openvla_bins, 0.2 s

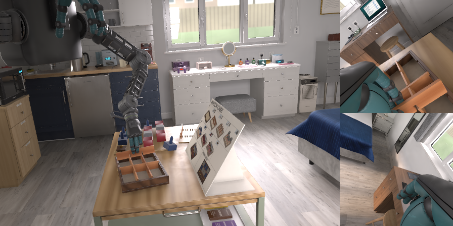R -193 -176 599, 7 96 28, 91 6 -41, 96, tips 15 -12 123, 21 106 124, 4 106 125, -13 107 122. L -158 170 1268, 14 96 23, -26 -19 95, 1, tips 15 -38 124, 24 -53 125, 6 -54 125, -10 -42 56. Base. Camera 590, -7 -96 -28

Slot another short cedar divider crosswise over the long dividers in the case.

128 128 128 128 128 128 255 128 128 128 128 128 128 128 128 128 128 128 128 129 134 129 129 126 126 0 128 128 128 128 128 128 128 128 128 128 128 128 128 128 128
